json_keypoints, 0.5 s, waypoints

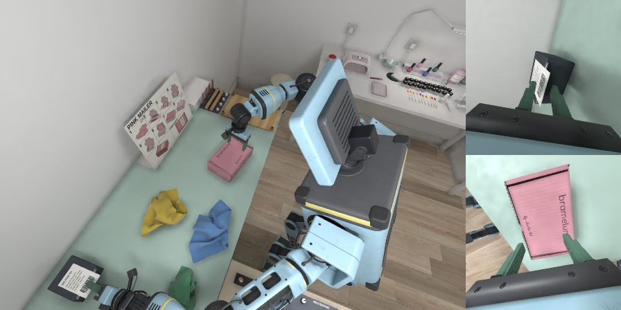R 544 -67 145, -1 0 -100, 100 1 -1, 76. L 626 715 79, 93 22 -30, -29 -9 -95, 30. Base. Camera 239 543 1037, 26 -50 -82, -83 -56 8
{"right": {"points": [545.0, -66.2, 264.9, 495.9, -67.1, 145.3, 592.1, -66.1, 144.5]}, "left": {"points": [514.8, 688.0, 115.8, 618.7, 712.6, 55.5, 633.2, 717.0, 102.9]}, "base": [0.0, 0.0, 0.000]}

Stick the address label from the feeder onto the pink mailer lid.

{"right": {"points": [609.2, -63.4, 295.6, 559.6, -64.2, 176.2, 655.8, -63.2, 175.0]}, "left": {"points": [519.7, 689.1, 114.8, 623.5, 714.2, 54.6, 638.0, 718.5, 101.9]}, "base": [-0.1, 0.0, 0.000]}
